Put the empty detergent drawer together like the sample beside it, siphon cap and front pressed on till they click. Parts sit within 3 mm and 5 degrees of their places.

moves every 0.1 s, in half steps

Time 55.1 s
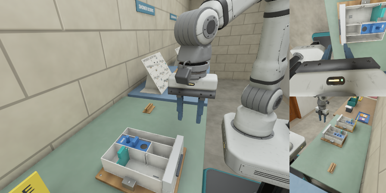C524 R527557333500600499410501543038e605471374

done
